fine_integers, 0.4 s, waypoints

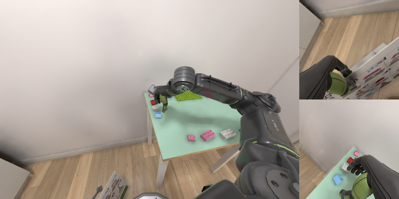R 432 -236 852, 0 0 -100, 100 0 0, 54, tips 14 12 124, 21 81 125, 4 81 125, -12 82 122, -27 84 109. L 297 257 269, -22 -19 -96, -72 -63 29, 1, tips 18 -37 124, 23 -53 126, 7 -53 125, -10 -43 56, -22 -42 51. Base. Head -23 38. Camera 100 -34 1194, 73 -31 -62, -39 -92 0
43151,-23625,85236,22246,22172,-29,5389,1446,1245,12418,2102,8131,12511,405,8136,12513,-1242,8217,12178,-2744,8392,10932,29742,25728,26871,26110,-11816,-1755,61,1829,-3740,12428,2258,-5323,12639,743,-5279,12537,-990,-4260,5617,-2183,-4182,5088,0,0,0,-4026,6624

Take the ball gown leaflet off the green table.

43147,-23639,85231,22249,22175,-38,5380,1451,1219,12419,2099,8076,12521,404,8100,12520,-1247,8223,12175,-2737,8356,10937,32647,28123,25600,24849,-11300,-2459,5647,1572,-1027,12423,2195,-8152,12521,694,-8447,12383,-989,-4096,6201,-2136,-3972,5547,-12,-22,-1,-4002,6637
